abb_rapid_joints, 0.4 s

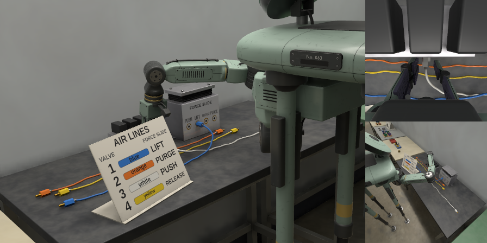R joints 46 105 -81 106 97 -89 62, 736 78 68, 19 1 -98, 0 -100 -1, 36. Torso joints 618. Base. Camera -536 954 593, 75 -60 -29, -64 -77 -7
MoveAbsJ [46.0,104.8,-81.0,106.3,97.3,-88.7,61.9], vmax, fine, tool0;
g_MoveTo 35.7;
Set_torso [617.6];
Set_base [0.0,0.0,0.0];

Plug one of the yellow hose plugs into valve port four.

MoveAbsJ [48.1,106.7,-76.6,113.6,93.9,-85.9,62.1], vmax, fine, tool0;
Set_torso [618.4];
